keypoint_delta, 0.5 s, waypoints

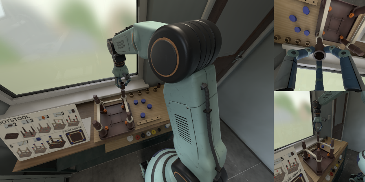R -99 443 455, -1 100 -2, -100 -1 1, 29, tips 0 -22 146, 19 11 146, -21 12 146. Base. Camera 743, 0 75 66, 100 0 0

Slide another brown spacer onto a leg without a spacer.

R493547499492500504521502503t500514494i482489490m518490491 B500500500
